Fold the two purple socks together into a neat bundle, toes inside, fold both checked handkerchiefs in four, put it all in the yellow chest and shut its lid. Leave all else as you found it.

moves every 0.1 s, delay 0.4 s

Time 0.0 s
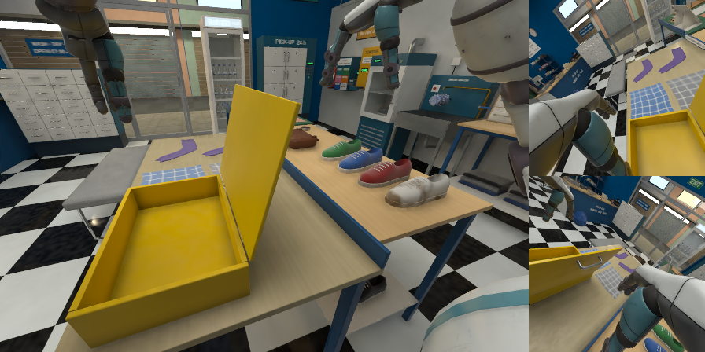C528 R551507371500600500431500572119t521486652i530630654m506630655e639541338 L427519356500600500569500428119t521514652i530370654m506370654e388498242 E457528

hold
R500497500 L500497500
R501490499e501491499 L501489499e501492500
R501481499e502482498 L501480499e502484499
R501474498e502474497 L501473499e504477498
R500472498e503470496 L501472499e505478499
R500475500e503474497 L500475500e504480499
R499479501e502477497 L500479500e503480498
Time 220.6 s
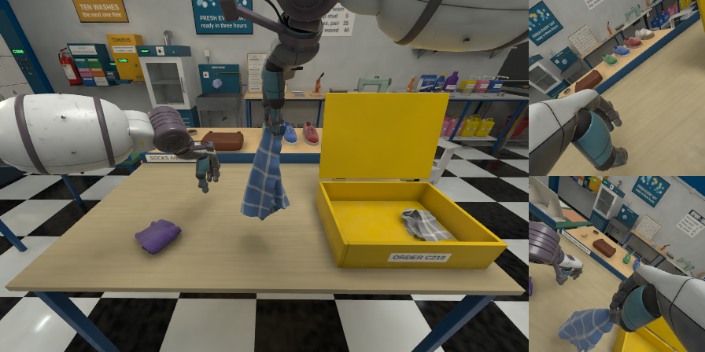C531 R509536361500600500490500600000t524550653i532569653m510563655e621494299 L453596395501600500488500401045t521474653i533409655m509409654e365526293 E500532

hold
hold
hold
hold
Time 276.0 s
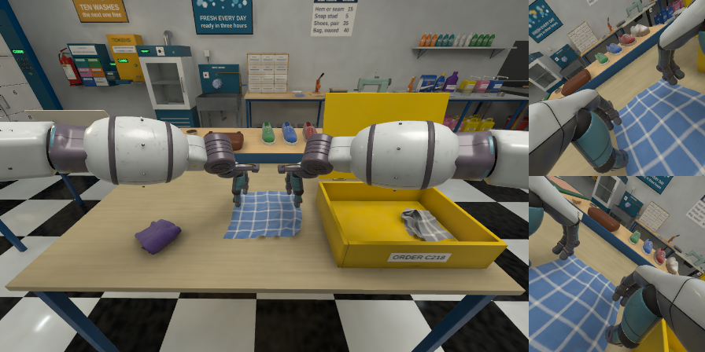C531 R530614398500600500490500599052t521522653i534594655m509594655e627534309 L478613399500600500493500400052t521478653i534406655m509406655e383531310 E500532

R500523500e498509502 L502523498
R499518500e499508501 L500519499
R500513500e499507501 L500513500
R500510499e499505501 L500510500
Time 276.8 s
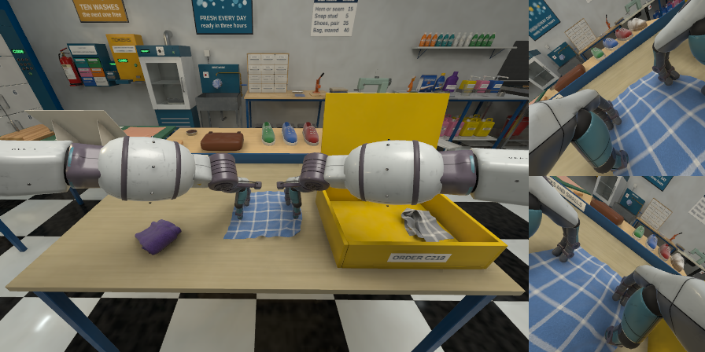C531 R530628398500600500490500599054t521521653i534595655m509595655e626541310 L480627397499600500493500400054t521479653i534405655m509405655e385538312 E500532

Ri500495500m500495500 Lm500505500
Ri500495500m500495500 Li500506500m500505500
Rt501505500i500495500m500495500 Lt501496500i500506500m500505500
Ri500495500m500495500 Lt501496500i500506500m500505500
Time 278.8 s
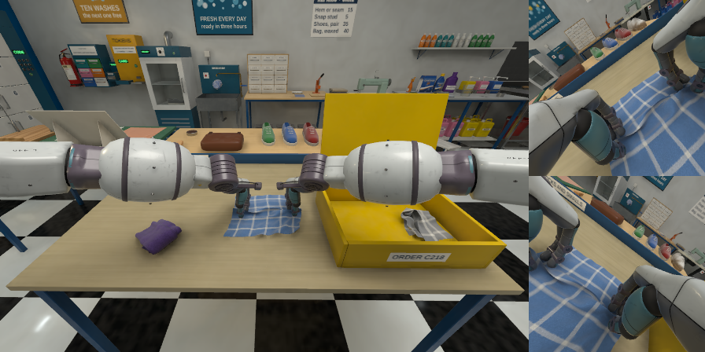C531 R530628399500600500490500599009t521538654i534566656m509568655e625541311 L480627397500600499493499400011t521464654i534433655m509432655e385538313 E500532

Rt501508498i499497499m500496498 Lt500491499
Rt502517495i498493498m499491496 Lt500490499
Rt503525491i497489496m498487494 Lt500490499
Rt503527490i496489495m498487493 Lt500489499
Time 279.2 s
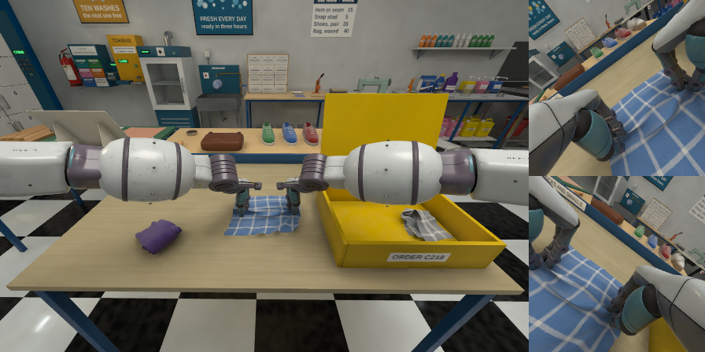C531 R530628399500600500490500599000t521544654i534561655m509563655e625541311 L480627397500600499493499400000t521459654i534439654m509439654e385538313 E500532

Lt501489497i499503499m499504498
Lt502480493i497507497m499509495
Lt503471489i496511496m498513493
Lt503469488i496512495m498513493
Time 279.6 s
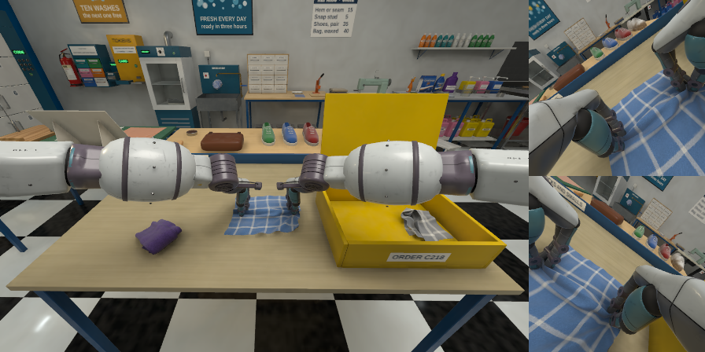C531 R530628399500600500490500599000t521545654i534560654m509562655e625541311 L480627397500600499493499400000t521457655i534439655m509438655e385538313 E500532

hold
hold
hold
hold
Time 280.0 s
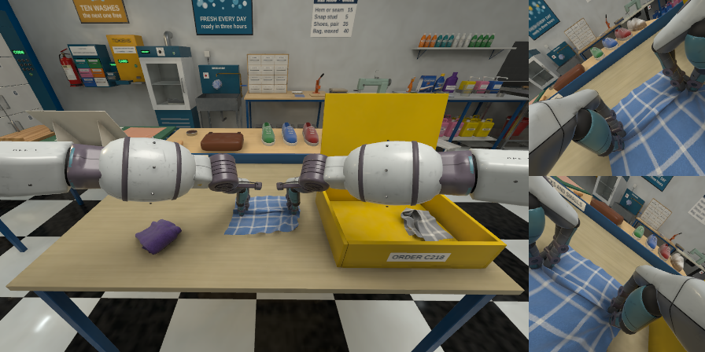C531 R530628399500600500490500599000t522545654i533561654m511562655e625541311 L480627397500600499493499400000t521455655i533439654m510438655e385538312 E500532

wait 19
R500498501 L499498502
R500488501 L499489502
R500474502502500500500e503487497 L499475503502500500500
R501463502504500500500e505482495 L499463503504500500500
R500453505505500500500e503480496 L499454505505500500500
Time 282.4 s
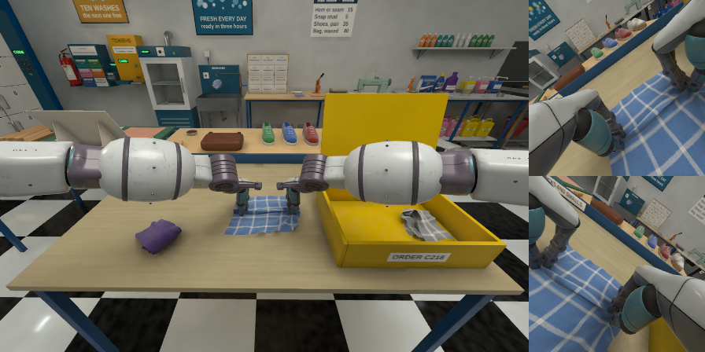C531 R530628399500600500490500599000t522545654i533561654m511562655e625541311 L480627397500600500493500400000t521456655i533441654m510438655e385538312 E500532

R500451509505500500500e502480496 L500452509505500500500e499476495
R500455514505500500500e500481498 L500456515505500500500
R500461516504500500500e498485499 L501462518505500500500
R500472516504500500500e498490500 L500474516504500500500
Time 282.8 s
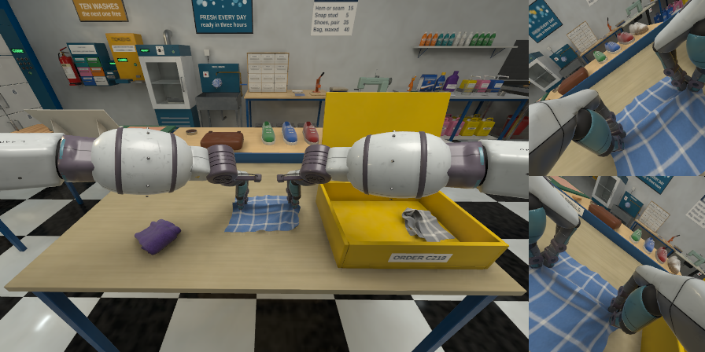C531 R530618399500600503490498599000t522545654i533561654m511562655e627537309 L480618398500600502493502400000t521456655i533441654m510438655e384534310 E500532

R500479515505500500500e497493501 L500479515504500500500
R500489508 L499489509503500500500
hold
R500500501
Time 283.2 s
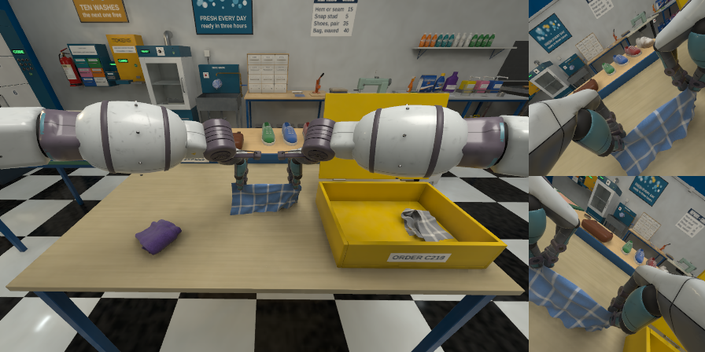C531 R530600404500600509490491599000t522545654i533561654m511562655e627530308 L480600404500600509493509401000t521456655i533441654m510438655e384526309 E500532

hold
L500501500
hold
hold
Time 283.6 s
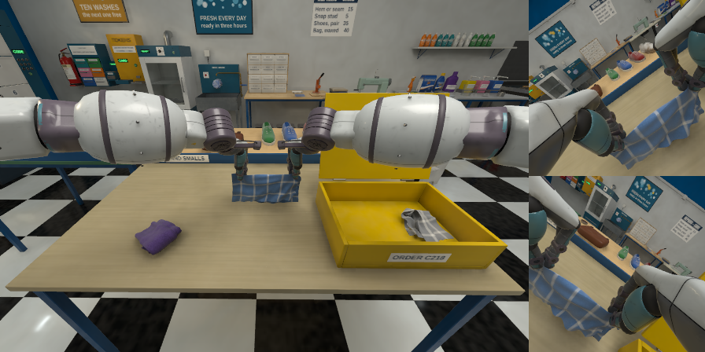C531 R530594408500599514490486599000t522545654i533561654m511562655e626528309 L480594408500599513493513401000t521456655i533441654m510438655e384524309 E500532

hold
hold
hold
hold
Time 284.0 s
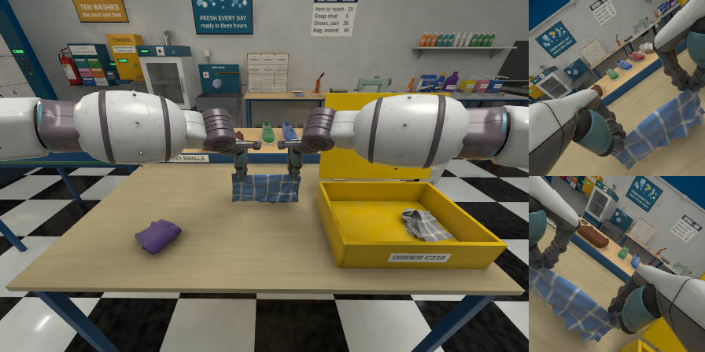C531 R530594408500599514490486599000t522545654i533561654m511562655e626528309 L480594408500599513493513401000t521456655i533441654m510438655e384524309 E500532

hold
hold
hold
hold
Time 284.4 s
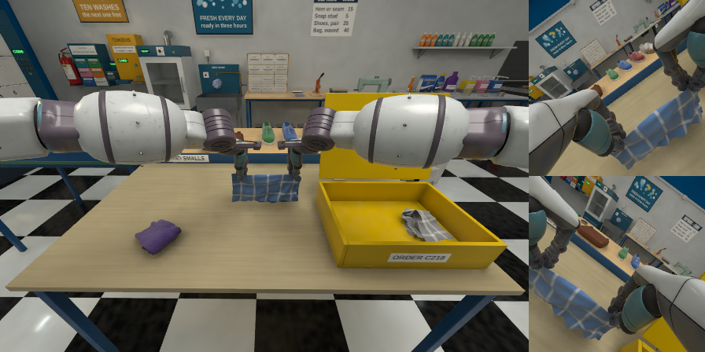C531 R530594408500599514490486599000t522545654i533561654m511562655e626528309 L480594408500599513493513401000t521456655i533441654m510438655e384524309 E500532

hold
hold
hold
hold
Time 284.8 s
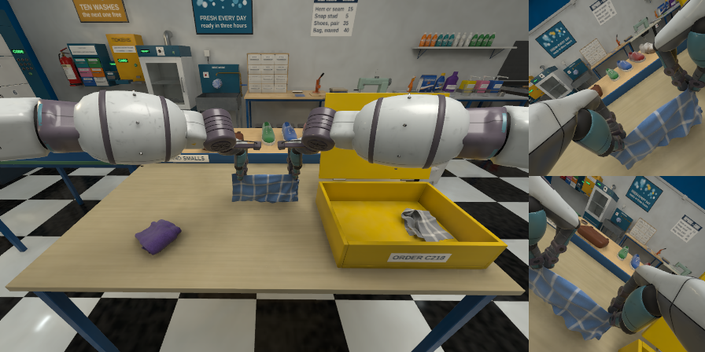C531 R530594408500599514490486599000t522545654i533561654m511562655e626528309 L480594408500599513493513401000t521456655i533441654m510438655e384524309 E500532

hold
hold
hold
hold
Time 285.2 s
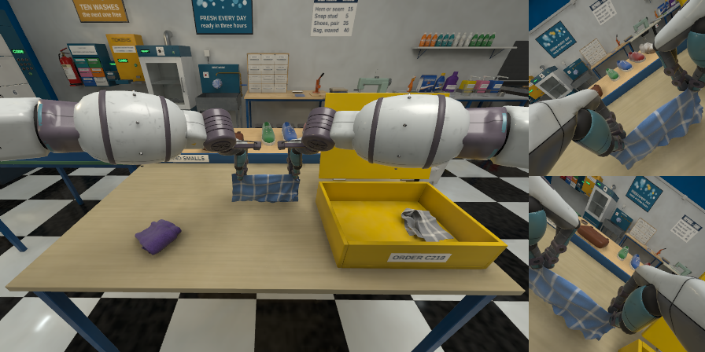C531 R530594408500599514490486599000t522545654i533561654m511562655e626528309 L480594408500599513493513401000t521456655i533441654m510438655e384524309 E500532

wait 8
R500507493502500500500 L500507493502500500500
R501514485504500500500 L500514485504500500500
R501521478504500500500 L500521478504500500500
R500523475504500501500e512512492 L500523475504500500500
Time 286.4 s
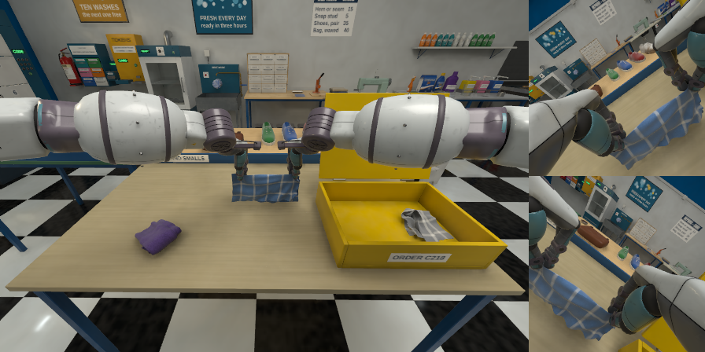C531 R530594408500599514490486599000t522545654i533561654m511562655e626528309 L480594408500599513493513401000t521456655i533441654m510438655e384524309 E500532

R500526473504500500500e512513492 L500525473504500500500
R500526471504500500500e513515491 L500526471504500500500
R500524470504500500500e511516492 L500524471504500500500
R501523470504500500500e512516491 L500523470504500500500
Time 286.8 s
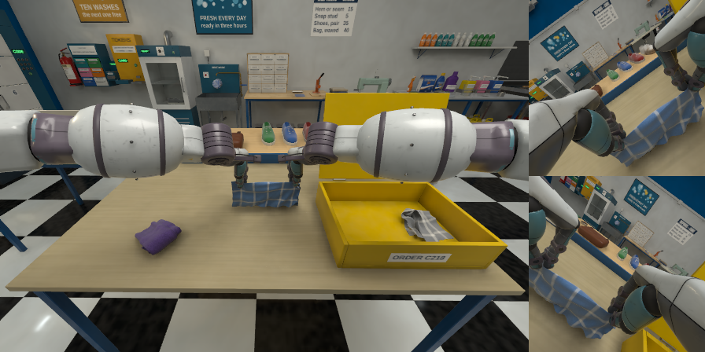C531 R530600402500598518490482598000t522545654i533561654m511562655e629531307 L480600401500598518493518402000t521456655i533441654m510438655e381527308 E500532

R500526468504500500500e511517492 L500526467504500501500
R500522469504500500500 L500522469505500501500
R500523467503500500500 L499523467503500500500
R500520468503500500500 L500520468502500500500e495513496
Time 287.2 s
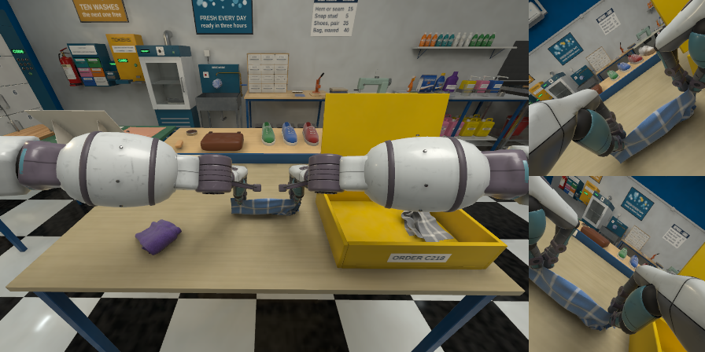C531 R530610390500597525490475596000t522545654i533561654m511562655e635537303 L480610390500597524493524403000t521456655i533441654m510438655e377533305 E500532

R501517470 L500517470501500500500e497510497
R500514474 L500515474e496509497
R500512480 L500511480e498508498
R500508486t502526490 L500508486i497509496e499505499
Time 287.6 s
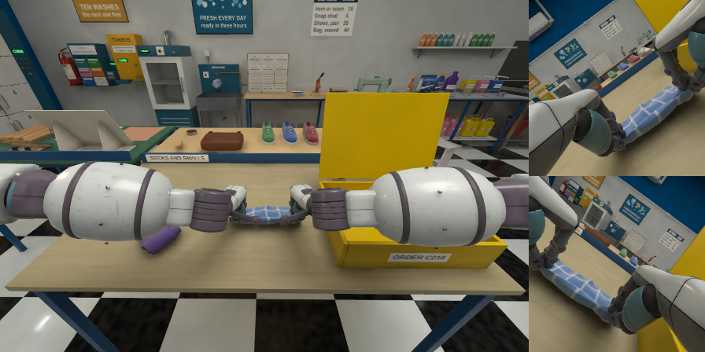C531 R530619377500595530491470595000t522545654i533561654m511562655e639544300 L480619376500595530493530405000t521456655i533441654m510438655e373540303 E500532

R501505492t501517493i499496498m498496496 L500505492t503479492i499502499m498504496
Rt500501498i501512502m498511499 Lt501497497i501488502m499489499
Rt500489499i501520500m499519500 Lt501510498i502477501m500481500
Rt500484501i500520500m499518501 L500500500t501515500i501478500m500482501
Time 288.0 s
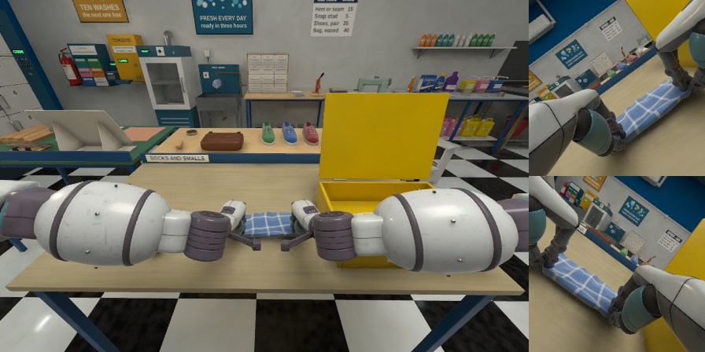C531 R530625367500595531490469594000t522545654i533561654m511562655e641549298 L480625367500595531493531405000t521456655i533441654m510438655e371545302 E500532

Rt499487501m499512500 Lm500488500
Rt500495500i500505500 Lt500506501i500495500m500495500
Rt500498500 Lt500504500
Lt500504500
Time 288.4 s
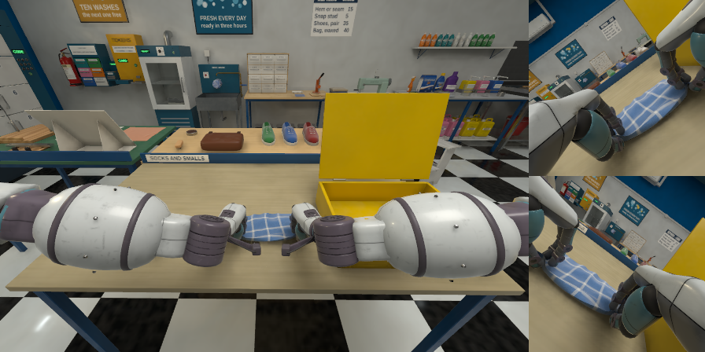C531 R531626366500595531490469595021t522537653i534578655m510579655e642550297 L480626365499595530493530405020t521462653i534422655m509421655e371545301 E500532

hold
Lt500504501
Lt500504501
Lt500505501
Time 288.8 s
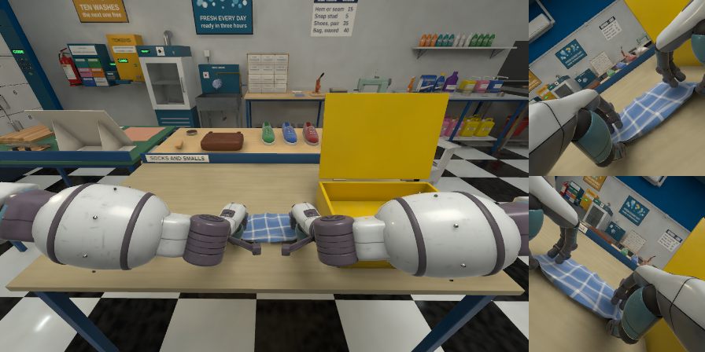C531 R531626366500595531490469595030t522533653i534583655m509584654e641550297 L480626365499595530493530405029t521466653i534416655m509416654e371545302 E500532

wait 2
R500500496 L500501488
R500500492t500499501 L500498476t500505501
R500499488 L499485470
R500499487e502498498 L498469473e493483493
R500498485 L494455484t500498500
R500496484500499500500 L490448496t500497500
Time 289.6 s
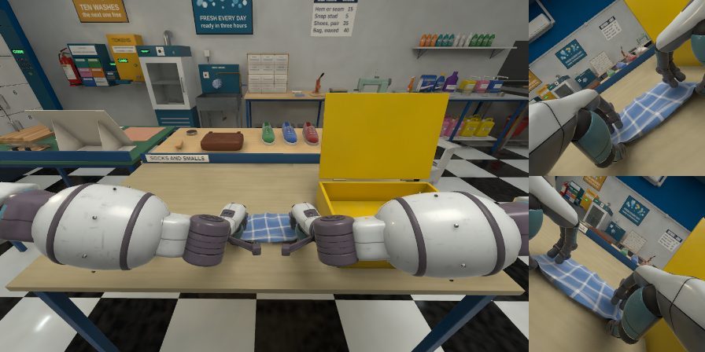C531 R531626365500595531490469595030t522533653i534583655m509584654e642550297 L480625364499595530493530405030t521467653i534416655m509416654e371545301 E500532

R500491485499493499500 L481449505498500500500t500497500
R500486488497487497500i500501500m500501501 L472454510497499500500t500500499i500498500m500498500
R499481492496483497500t500496500i500505500m500504501e514477483 L461465514496499500500t500504500i500495500m500495500e473479463
R498478496496482497500t500492499i500508500m500508500e514475483 L453474517496499500500t500508500i500492500m500492500e471487459
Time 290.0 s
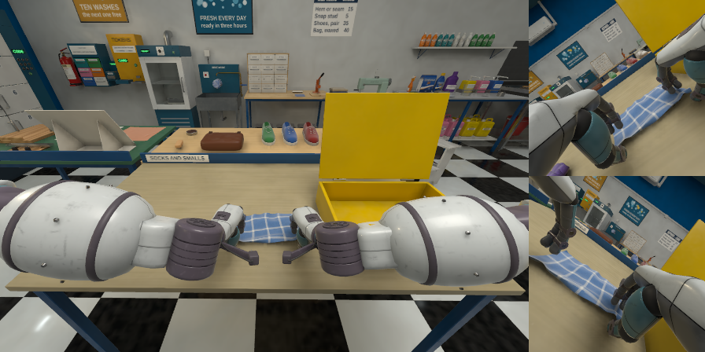C531 R531625360500595531490469595031t521532654i534583655m509584654e643550296 L479614353500595531493531405034t521471654i534416655m509416654e367540297 E500532

R495477501496481497500t500490500i500510500m500510500e510474487 L449482518496499500500t500510500i500490500m500490500e471493458
R492479506496481497500t500489500i500510500m500510500e504475493 L448485519496499500500t500510500i500490500m500490500
R488483510496481497500t500493500 L448486519496499500500m500494500
R485487512496481498500 L448486519496498500500
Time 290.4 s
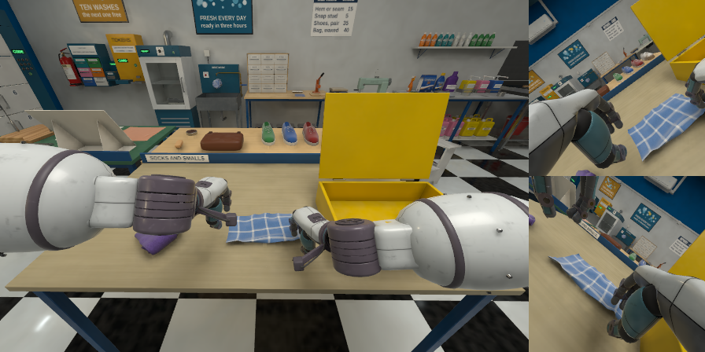C531 R530620354498596528475472593034t521531654i534585655m509585655e647545290 L468596357499596527494527404035t521470653i534414655m509414655e357530285 E500532

R483492514496481498500 L448486519496498500500
R482495515496481497500e483473515 L448486519496499500500
R481497515496481497500e478469518 L448486519496499500500
R481498515497482498500e475468518 L448486519497498500500
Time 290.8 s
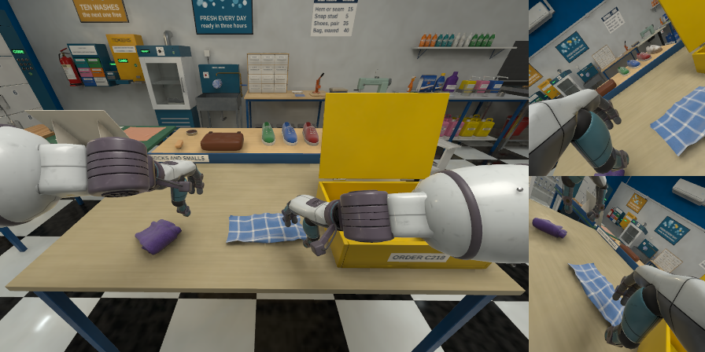C531 R527612356496597523449478584058t521519654i534597655m509597655e649535288 L447589364499598522495522402058t521481653i534403655m509402655e346528269 E500532

R481501515496482498500e473471519 L448487518497498500500
R482501515496482497500e473481520 L449485518496499500500
R482501515497482497500e477497520 L448486518496499500500
R484504513497482497500 L449487519496499500500
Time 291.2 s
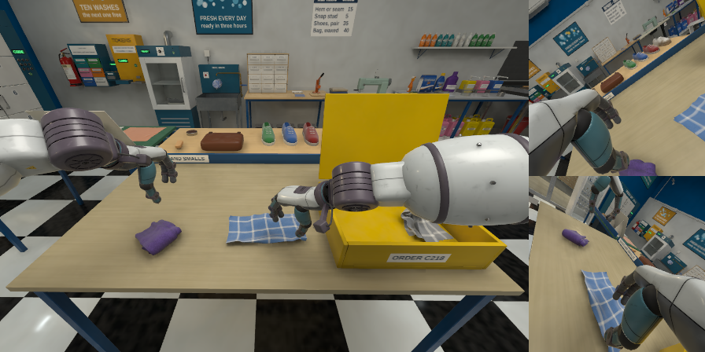C531 R519610361495599516428485567060t521518653i534598655m509598655e643525294 L425584371499599516497515401060t521482653i534402655m509402655e341530257 E500532

R486504511496482497500 L449487519497499500500
R487505509496481498500 L450487519497498500500e501496501
R487504508497481498500 L452487517496498501500e502494503
R490504508497481497500 L456487516496499501500e503495506
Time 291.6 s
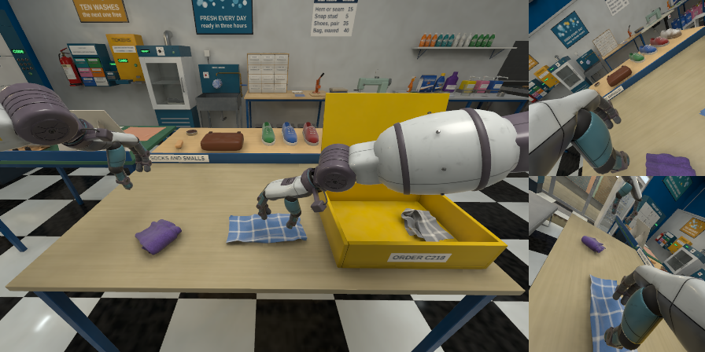C531 R512610367495599510412491547060t521518653i534598655m509598655e632517302 L404578378500600510498510400060t521482653i534402655m509402655e339530252 E500532

R491503506497482497500 L464490513496499500500e503496506
R493503505496483497500 L474493510497499500500e504494508
R496502503498489498500 L486496505e502497504
R499501501
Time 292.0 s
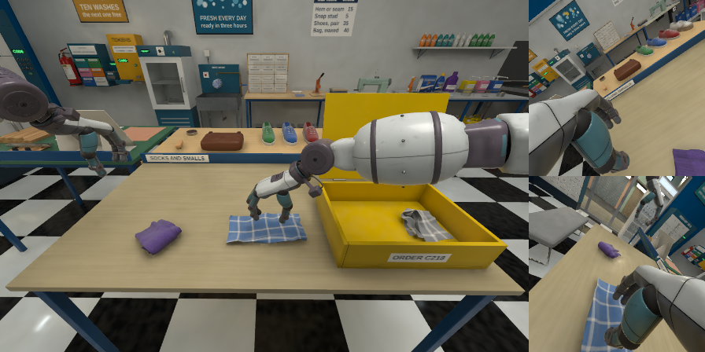C531 R506612371497600505403496522060t521518653i534598655m509598655e626526309 L383572385500600504500504400060t521482653i534402655m509402655e339529251 E500532

hold
hold
hold
hold
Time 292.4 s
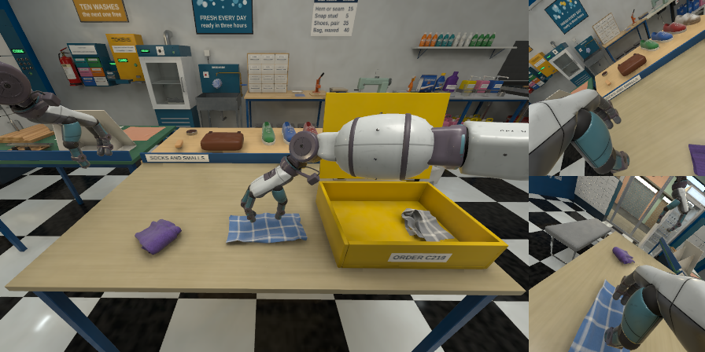C531 R504613372500600500400500499060t521518653i534598655m509598655e619533314 L371569389500600500501500400060t521482653i534402655m509402655e340527254 E500532

R500509501499499500500t500502500i500498500m500498500
R501518502499498500500
R501525502500497500500t500501500e496515504
R501526503500498501500e497514503
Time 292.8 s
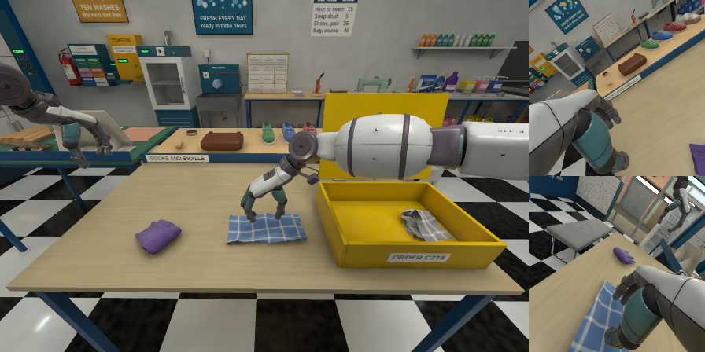C531 R504613373500600500400500499060t521518653i534598655m509598655e619533314 L371569389500600500501500400060t521482653i534402655m509402655e340527254 E500532

R500525501e498513502
R500521500500499500500e496511503
R500515500
R500511500
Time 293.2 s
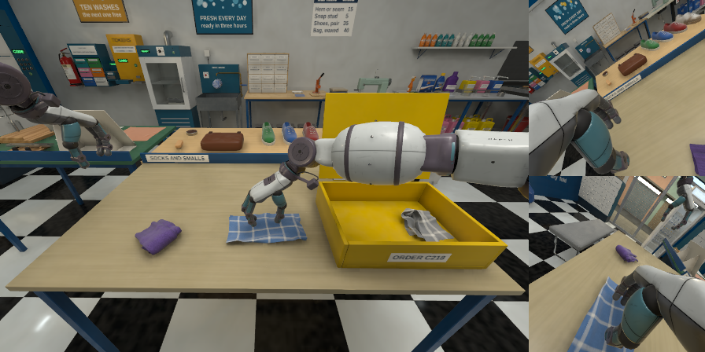C531 R504618373500600500400500497056t521520653i534596655m509596655e618537315 L371569389500600500501500400060t521482653i534402655m509402655e340527254 E500532

R501506500
Rt500502500i500498500m500499500
Rt500505500i500495500m500495500
hold
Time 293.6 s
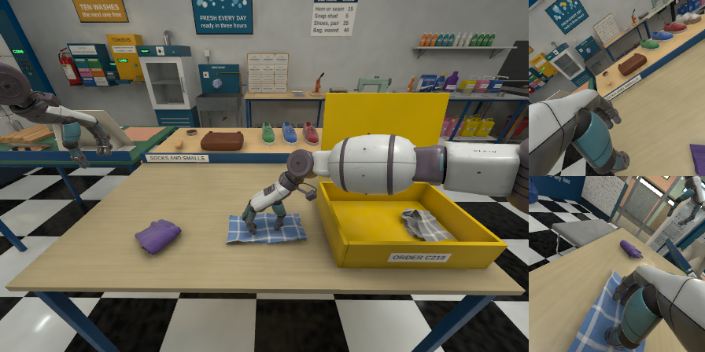C531 R504627373500600499400500495056t521520653i534596655m509596654e617542316 L371569389500600500501500400060t521482653i534402655m509402655e340527254 E500532

Rt500505500i500495500m500495500
Rt500505500i500495500m500495500
Rt500506500i500495500
Ri500495500m500495500
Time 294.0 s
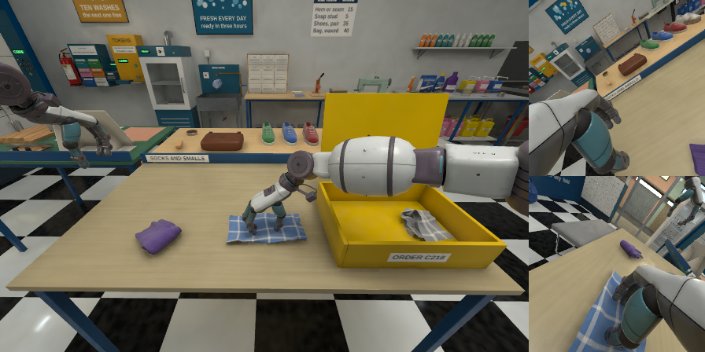C531 R504628374499600500400499495054t521520653i534595655m509594654e617542316 L371569389500600500501500400060t521482653i534402655m509402655e340527254 E500532

Rt500507499i500495500m500495500
Ri500495500m500495500
Rt500506500i500495500m500495500
Rt500504500i500495500m500495500
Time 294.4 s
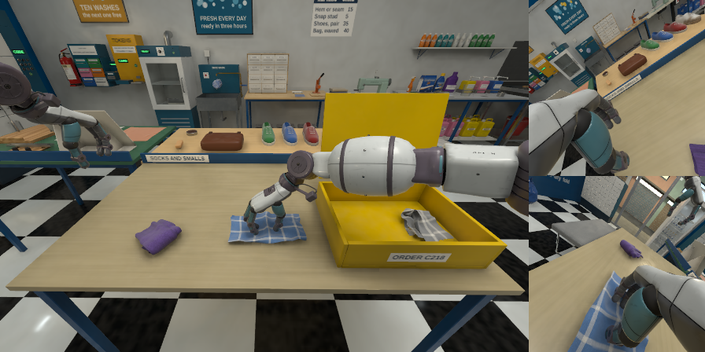C531 R504627374500600500400500495046t521522654i534590655m509588654e617542317 L371569389500600500501500400060t521482653i534402655m509402655e340527254 E500532

Rt500504500i500495500m500495500
Rt500505500i500495500m500495500
Rt500505500i500495500m500495500
Rt500506500i500495500m500495500
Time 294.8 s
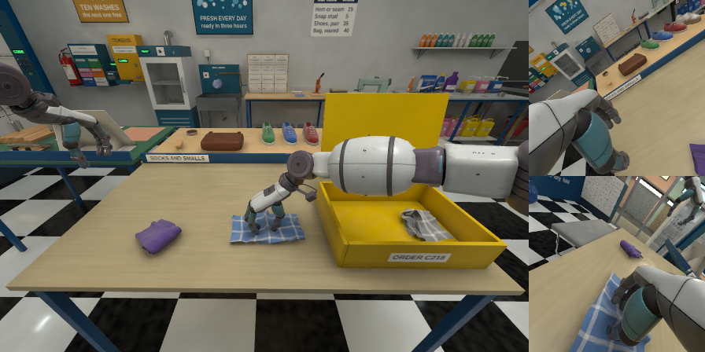C531 R503627374499600500400499495035t521528653i534585654m509582654e617542317 L371569389500600500501500400060t521482653i534402655m509402655e340527254 E500532

Rt500507500i500495500m500495500
Rt500508499i500495500m500495500
Rt500509499i500495500m500495500
Rt500509499i500495500m500495500
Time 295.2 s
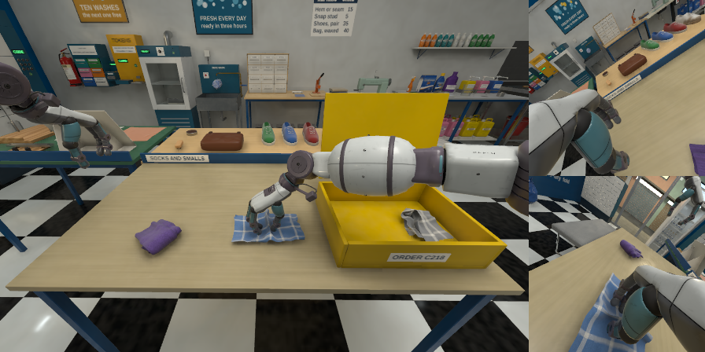C531 R504627374500600500400500495026t521531654i534579654m509576654e617542317 L371569389500600500501500400060t521482653i534402655m509402655e340527254 E500532

Rt500507500i500496500m500495500
Rt500506500i500495500m500495500
Rt500507499i500495500m500495500
Rt500508499i500495500m500495500
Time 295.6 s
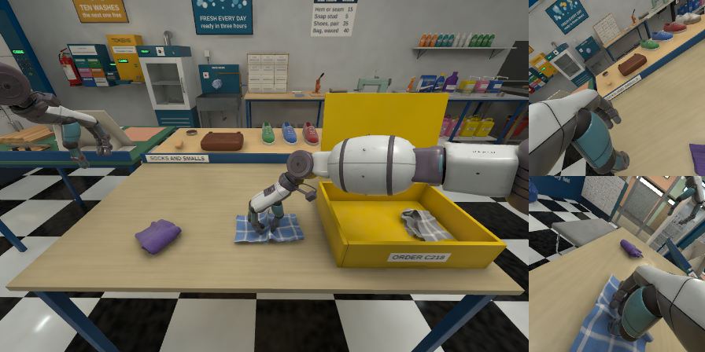C531 R504627374500600500400500495015t521536654i534573654m509569655e616542317 L371569389500600500501500400060t521482653i534402655m509402655e340527254 E500532

Rt500508499i500495500
Rt500508499i500495500
Rt500509498i499498499m500497499
Rt501518494i498494497m499493496
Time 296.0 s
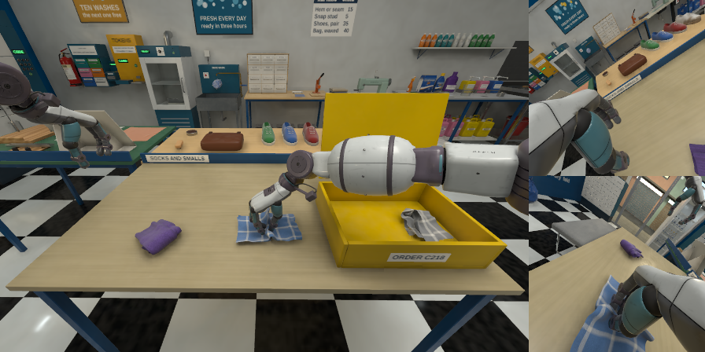C531 R504627374500600500400500495004t521541654i534567655m509564655e616542317 L371569389500600500501500400060t521482653i534402655m509402655e340527254 E500532

Rt502527491i497490496m499489494
Rt503529489i497488495m498488493
hold
hold
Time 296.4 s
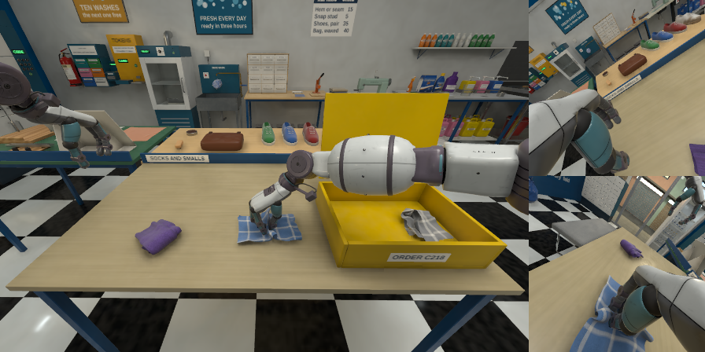C531 R504627374500600500400500495000t521542655i534563655m509561655e616542317 L371569389500600500501500400060t521482653i534402655m509402655e340527254 E500532

hold
hold
R500498500
R500489500
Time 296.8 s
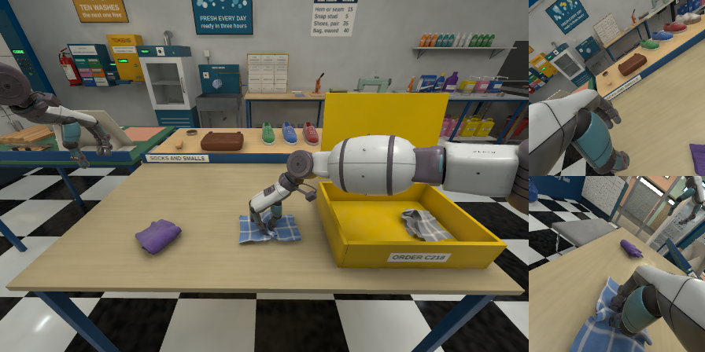C531 R504627374500600500400500495000t522544654i534562654m507560654e616542317 L371569389500600500501500400060t521482653i534402655m509402655e340527254 E500532

R500476501500502501500e505485496
R499465500500505500500t502526491m501491495e504476496
R499456499500509500500e507470493
R499452498500512500500e507466491
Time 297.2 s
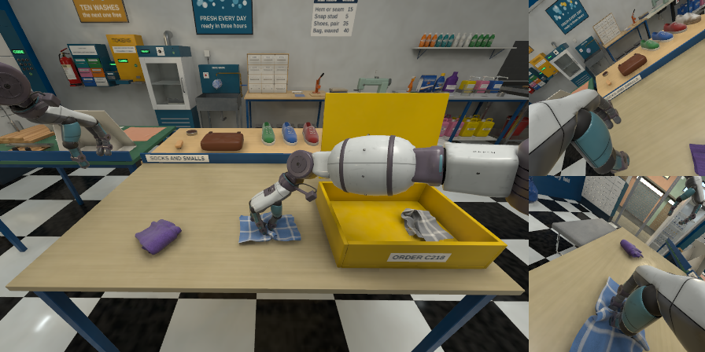C531 R504627373500600500400500495000t522545654i534563654m506559654e617542316 L371569389500600500501500400060t521482653i534402655m509402655e340527254 E500532

R503449498500514500500e510461487
R509448497500514500500e514463483
R518452494500514500500e520468478
R525456492500514500500e523470474
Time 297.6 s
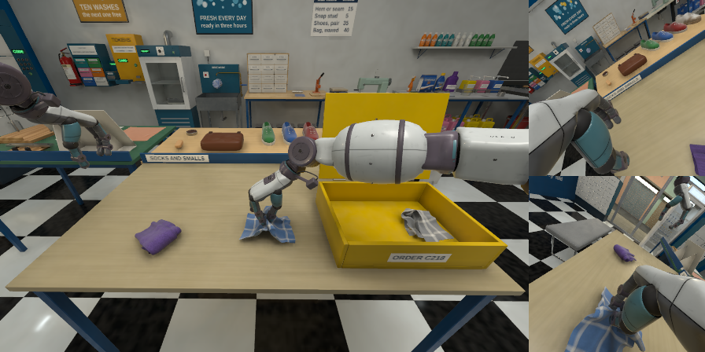C531 R503614373500600500400500502000t523546654i535563655m508560654e618533314 L371569389500600500501500400060t521482653i534402655m509402655e340527254 E500532

R530459491500514500500e525470470
R532461490500513500500e526474468
R530465490499513500500e523479470
R526470491499514500500e521488474
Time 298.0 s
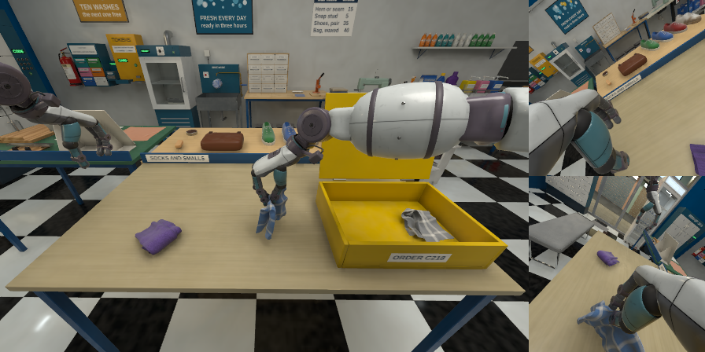C531 R507593372500600500402500522000t523547654i535564655m508560654e625518308 L371569389500600500501500400060t521482653i534402655m509402655e340527254 E500532

R520476494500514500500e518495479
R515482496500513500500e513496484
R509490498500508499500e506496491
hold
